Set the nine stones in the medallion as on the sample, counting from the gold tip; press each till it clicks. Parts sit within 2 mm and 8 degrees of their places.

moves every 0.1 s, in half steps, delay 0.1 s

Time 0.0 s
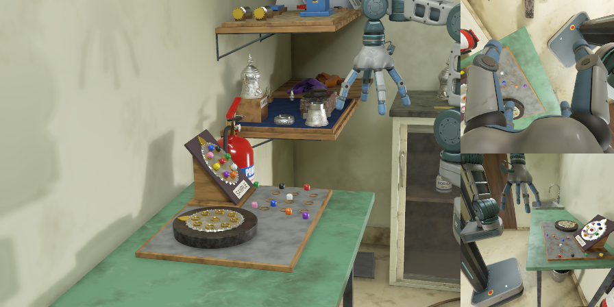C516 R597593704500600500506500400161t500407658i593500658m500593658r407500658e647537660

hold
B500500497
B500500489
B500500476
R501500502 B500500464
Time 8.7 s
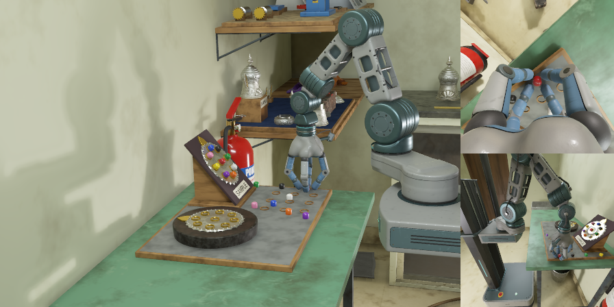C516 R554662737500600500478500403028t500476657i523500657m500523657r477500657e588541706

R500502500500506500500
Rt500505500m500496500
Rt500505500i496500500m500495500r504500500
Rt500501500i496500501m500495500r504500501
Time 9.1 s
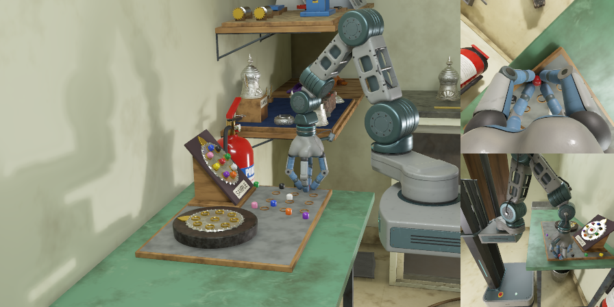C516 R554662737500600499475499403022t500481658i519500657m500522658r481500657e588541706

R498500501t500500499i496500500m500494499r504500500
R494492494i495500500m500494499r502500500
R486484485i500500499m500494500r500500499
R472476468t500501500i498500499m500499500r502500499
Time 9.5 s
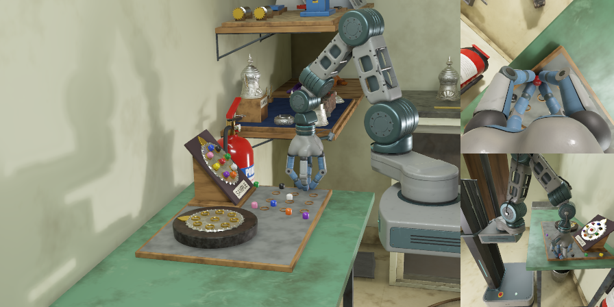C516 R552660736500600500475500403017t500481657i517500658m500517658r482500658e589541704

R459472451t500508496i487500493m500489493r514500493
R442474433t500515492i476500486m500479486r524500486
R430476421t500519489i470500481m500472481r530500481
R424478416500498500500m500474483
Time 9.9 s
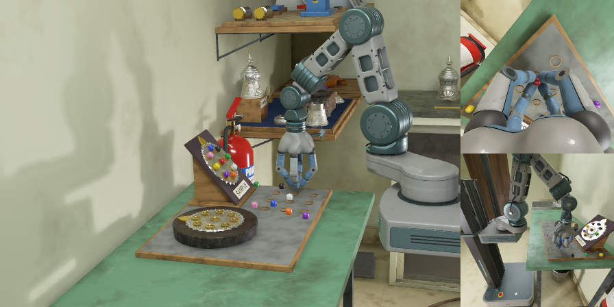C516 R543655725500600500475500403012t500483656i515500657m500514656r484500657e587539698

R423480414
R425484413t500517491i472500482
R425486413
R425486413
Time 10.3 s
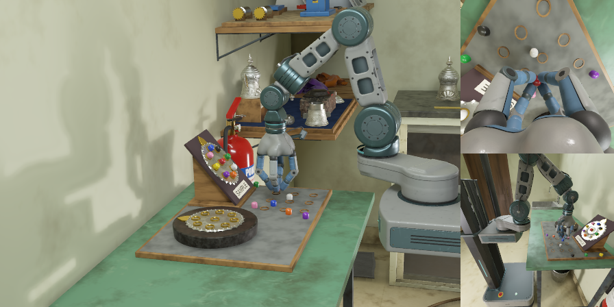C516 R527651707500600500476500403012t500484656i515500657m500514656r485500657e580539689

R423486414
R423488414500498500500
R423490414
R425490413
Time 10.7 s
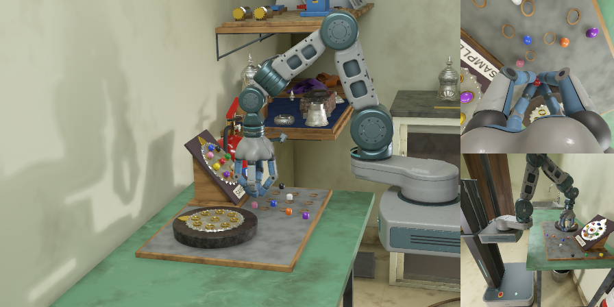C516 R511648688500600501476501403012t500484656i515500657m500514656r485500657e570540681

R425490413
R425492413498498501500
R426494415
R436496427
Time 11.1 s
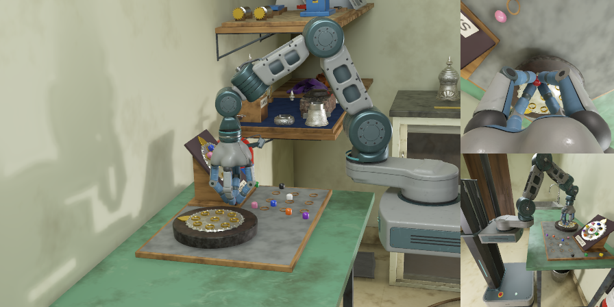C516 R493646668500600500477500403012t500484656i515500657m500514656r485500657e555544670

R448500441
R463504462
R478506476
R491504489
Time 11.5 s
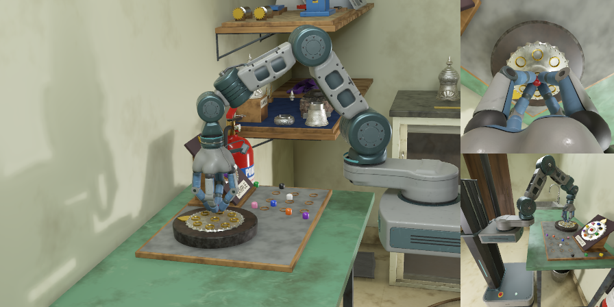C516 R485647659500600500477500403012t500484656i515500657m500514656r485500657e549547665

hold
R500500500
hold
Ri471501481m500475484
R501506502
R501514502
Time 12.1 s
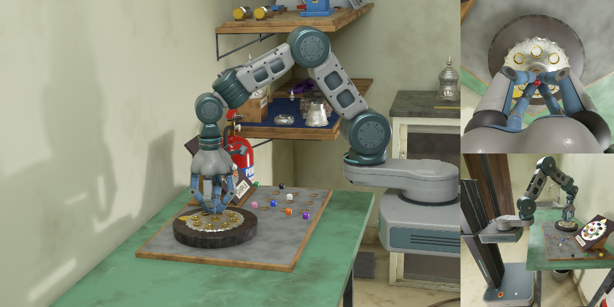C516 R485647658500600500477500403012t500484656i515500657m500514656r485500657e548548664

R499520503
R498520501
R500516500
R502516499
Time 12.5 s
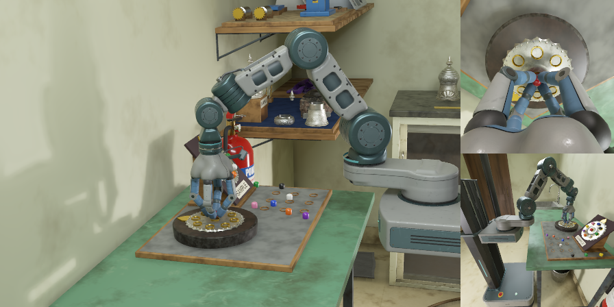C516 R484651658500600500477500403012t500484656i515500657m500514656r485500657e546549664

R500516500
R500518500
R500522500
Ri472500482m500474483
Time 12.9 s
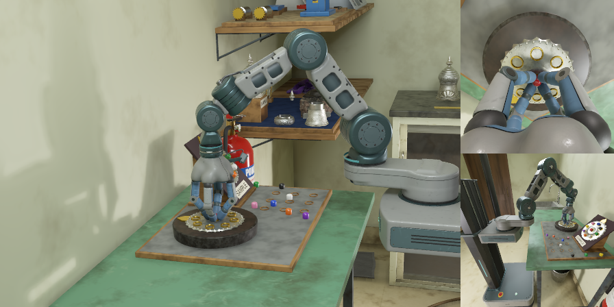C516 R485653658499600500477500403012t500484656i515500657m500514656r485500657e545549664

hold
hold
R501506502t500509495i485500492m500486492r515500492
R501494502t500501500i500500499m500501500r501500500
R503480505t500498500i502500500m500502500r498500500
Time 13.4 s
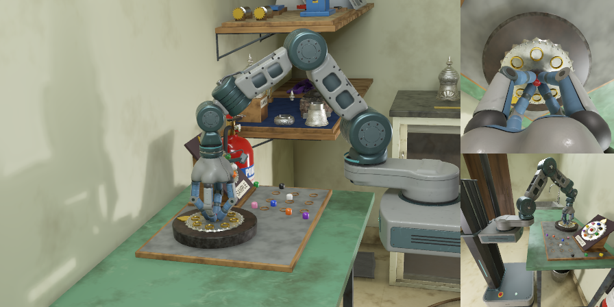C516 R484652658500600500477500403012t500483656i515500657m500514656r484500657e546549664

R509468511t500496500i504500500m500504500r496500500
R525460527r497500499
R540466543i505500500m500505500r495500500
R555476562t500498501i504500500m500505501
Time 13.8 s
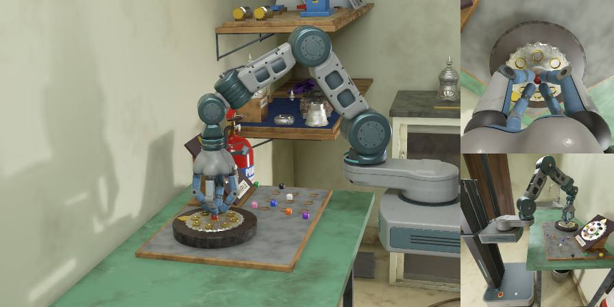C516 R487647660500600500477500403019t500480656i519500657m500518656r481500657e550546665

R568488575t500498501r497500500
R572500582t500498501i502500501
R573508584
R574514581m500501500
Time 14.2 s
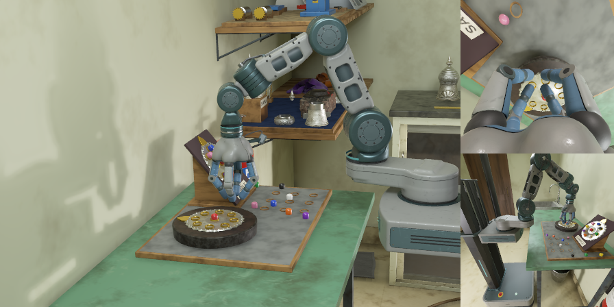C516 R502644677499600500477500403026t500477657i523500657m500522657r477500657e565541676

R574516581i501500500
R574520581
R570524579
R559526566
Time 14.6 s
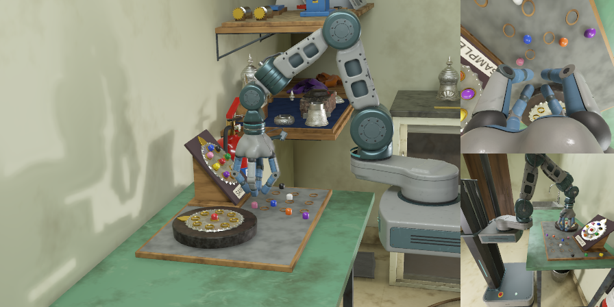C516 R515648692499600500477499403027t500477657i523500658m500523657r477500657e572539682

R544528550
R527528530
R515524516
R506514506
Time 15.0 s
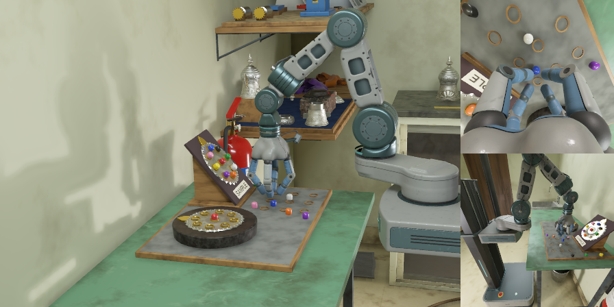C516 R525654704500600499477499403027t500477657i524500657m500523657r477500657e575540688

hold
hold
hold
R498514501
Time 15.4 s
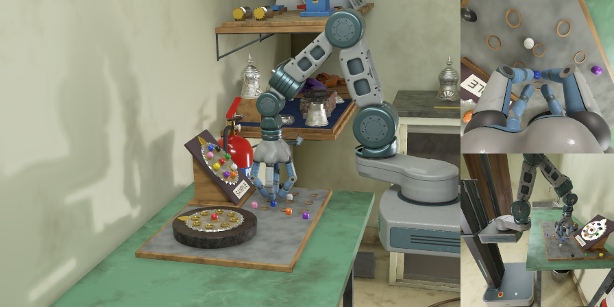C516 R526655704500600500477500403027t500477657i524500657m500523657r477500657e575540688

R498528501
R500532500
R500524500
R502514499
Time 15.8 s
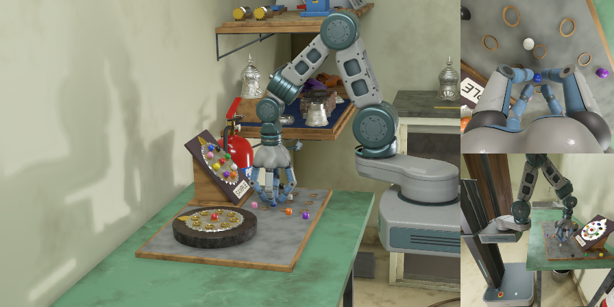C516 R526660704500600500477500403027t500477657i524500657m500523657r477500657e571541690

hold
R500500500
hold
hold
R500500500500502500500t500504500i495500500m500496500r504500500
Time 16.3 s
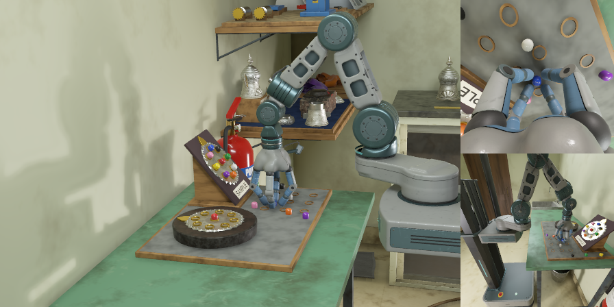C516 R526662704500600500477500403027t500477657i524500657m500523657r477500657e570541690

R500500500500506500500
Rt500504500i495500500m500496500
Rt500505500i495500500m500496500r504500500
Ri495500500m500496500r504500500
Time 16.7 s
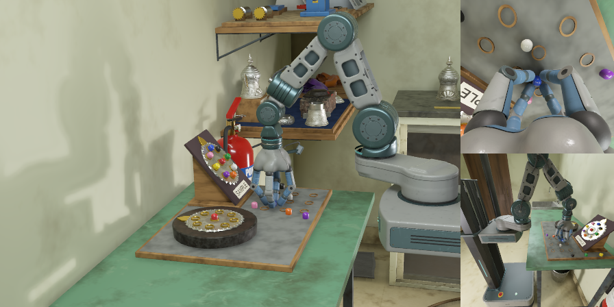C516 R526662704500600500475500403020t500481657i519500657m500520657r480500657e570541690

R500498500t500505500i495500500m500496500
R496490498t500501500i498500499m500499500r501500500
R490480492t500508496i488500493m500488494r511500494
R474472479t500515491i477500486m500477486r522500487
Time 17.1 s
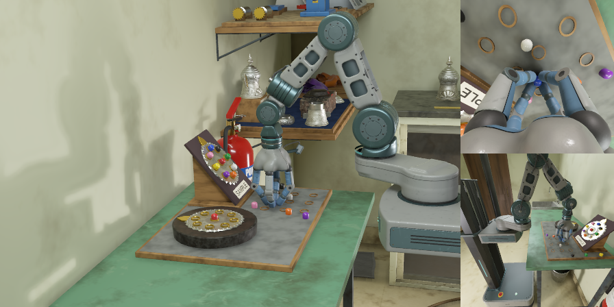C516 R525661704500600500475500403015t500484658i517500658m500518658r482500658e571541689

R458470465t500519488i471500481m500471481r528500482
R441470452
R429472446500498500500i473500482
R423476440t500517490
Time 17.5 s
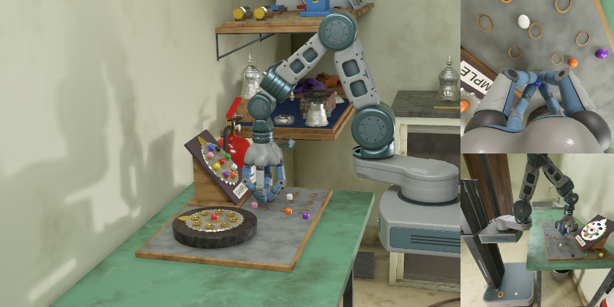C516 R515654696500600500475500403012t500486656i515500657m500516657r484500656e567541683

R422480438
R421482437500498500500
R421482437
R422484438
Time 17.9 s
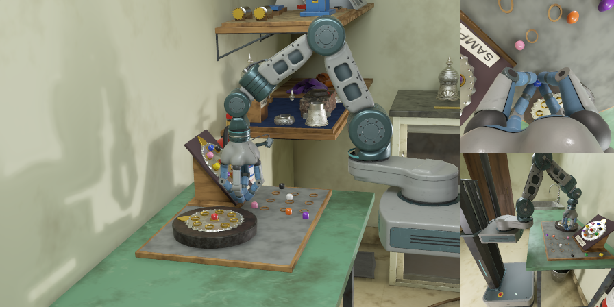C516 R501650685500600500476500403012t500486656i515500657m500516657r484500656e560543678

R422486438
R421488437
R424490437500498500500
R434492445
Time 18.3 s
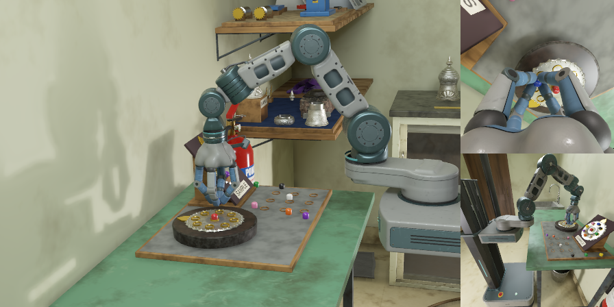C516 R483647670501600500477500403012t500486656i515500657m500516657r484500656e545549668

R447498458
R463502472
R478506484
R490504492
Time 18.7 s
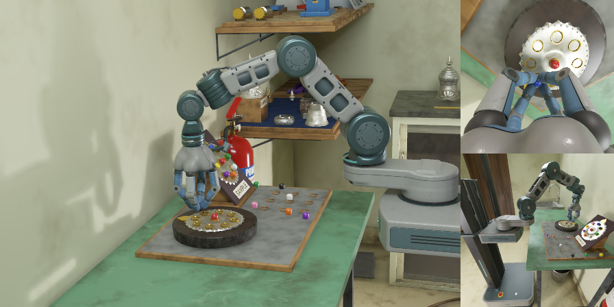C516 R473646662501600500477500403012t500486656i515500657m500516657r484500656e539554664

hold
R500500500
hold
hold
R501510502
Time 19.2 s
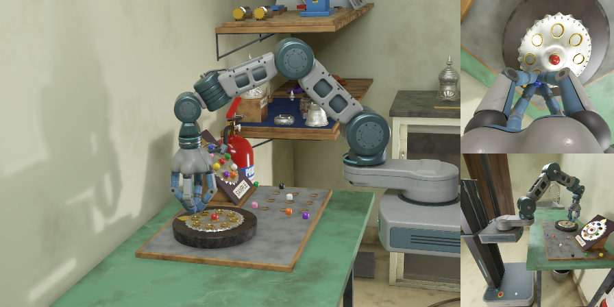C516 R472647661500600500477500403012t500486656i515500657m500516657r484500656e538554664

R501520502
R501524502
R500518500
R500516500
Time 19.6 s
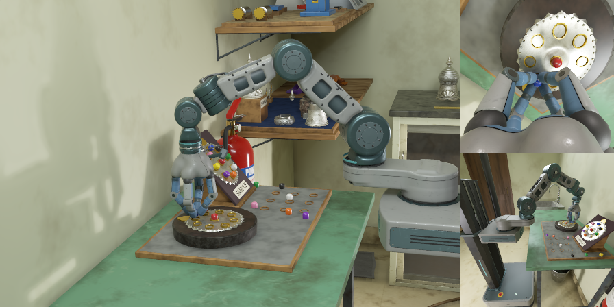C516 R472651661501600500477500403012t500486656i515500657m500516657r484500656e537555664

R500516500
R500518500
R500518500
R500518500500500500500
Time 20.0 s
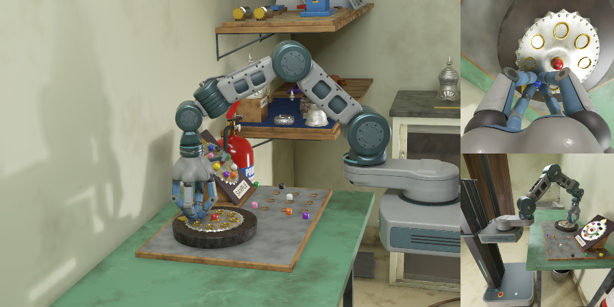C516 R472653661500600500477500403011t500486656i515500656m500516657r484500656e536556664

hold
hold
R500504500t500513493i479500488m500479488r520500488
R501490502t500505498i493500497m500493497r507500497
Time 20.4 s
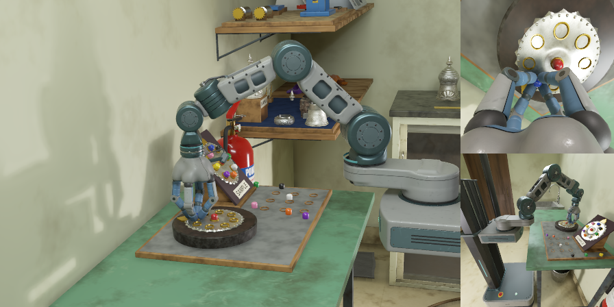C516 R472653661500600500477500403012t500486656i515500656m500516657r484500656e537556664

R502476503t500499500i501500500m500501500r499500500
R508464509t500497500i503500500m500503500r497500500
R528454525t500495499i505500499m500504499r496500499
R546462542t500493500i507500500m500505500r495500500
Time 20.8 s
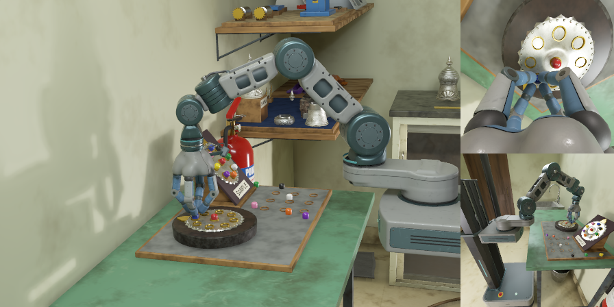C516 R474647663500600500477500403017t500483656i517500657m500519657r482500656e541553665

R565476560t500495501r496500501
R578488573t500496501i504500501m500503501r497500501
R584500579t500498501
R585508581
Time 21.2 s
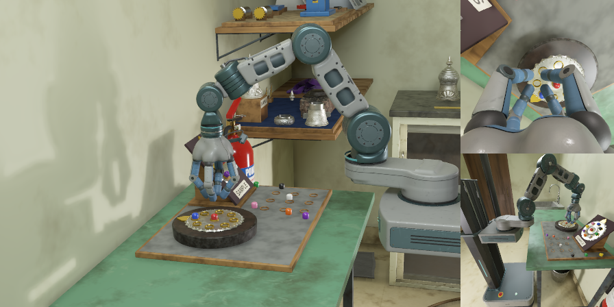C516 R487643676499600500477500403026t500477657i522500657m500522657r478500657e550547671

R584512582
R580514584
R575514587
R570512590
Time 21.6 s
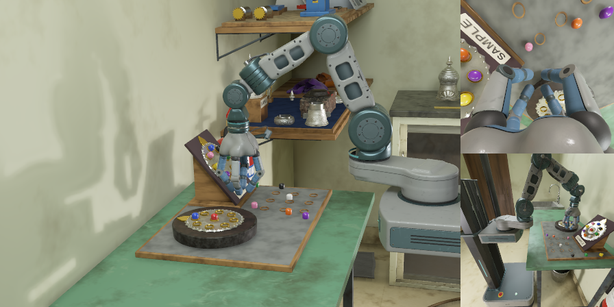C516 R506646695500600500477500403028t500477657i523500657m500523658r477500657e566541683

R568512594
R566512595
R561514599
R557514599
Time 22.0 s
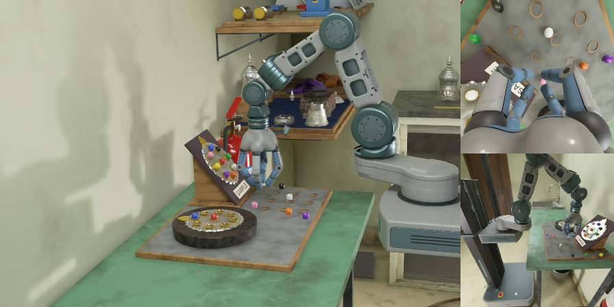C516 R519649713500600500477500403028t500477657i523500657m500523658r477500657e572541690

R555514600
R552514600
R546516587
R537516569
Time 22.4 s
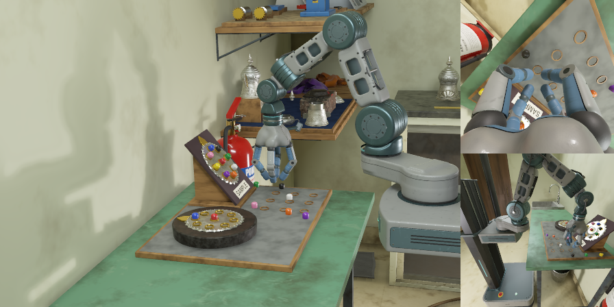C516 R531652736500600500477500403028t500477657i523500657m500523658r477500657e577543703

R525516546
R515514526
R506508513
hold
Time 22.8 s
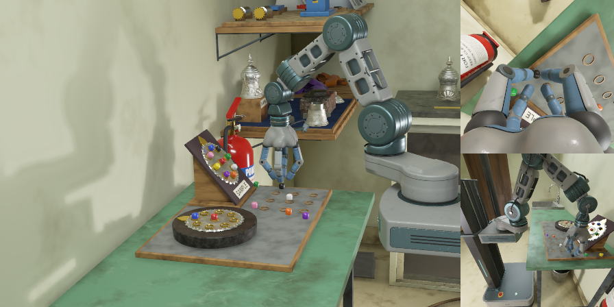C516 R535655743500600500477500403028t500477657i523500657m500523658r477500657e578544707

R500500500
hold
hold
R499514498
R499530498
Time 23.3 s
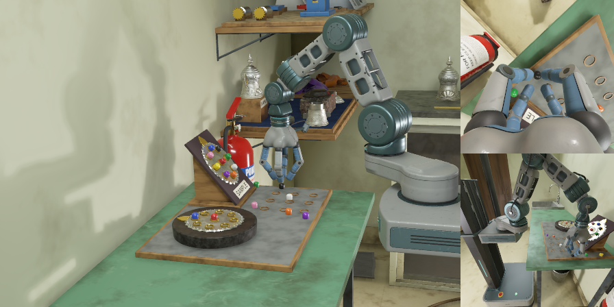C516 R535656743500600500477500403028t500477657i523500657m500523658r477500657e577544707

R500532500
R500524500
R502512499
hold
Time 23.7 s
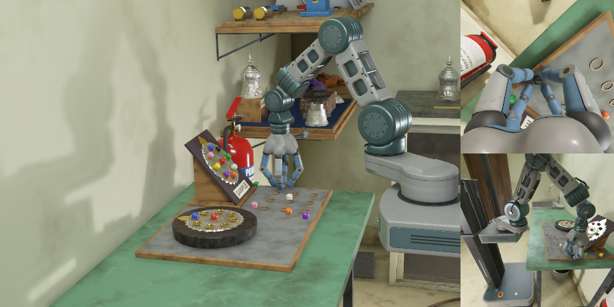C516 R535661743500600500477500403028t500477657i523500657m500523658r477500657e575546709

R500500500
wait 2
R500500500500502500500t500505500i495500500m500495500r504500500
R500500500500504500500
R500500500500504500500t500505500i495500500m500495500
Rt500505500i495500500m500495500r504500500
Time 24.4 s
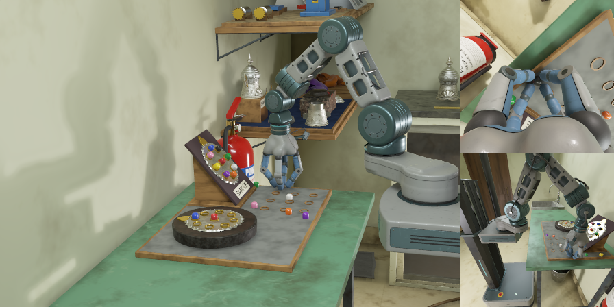C516 R535661743500600500475500403019t500481657i519500657m500519658r480500657e575546709

Rt500505500i495500500m500495500r504500500
R499498498t500503500i495500500m500497500r504500501
R498490494i498500499m500498499r501500500
R494480487t500508495i488500493m500486493r511500494
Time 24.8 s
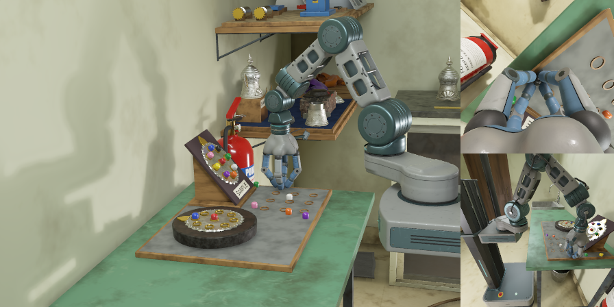C516 R535661743500600500475500403015t500484658i517500659m500518659r483500658e575546709

R486470471t500516491i477500486m500476486r522500487
R474468452t500520488i471500481m500469480r528500481
R463472431r527500482
R456476417
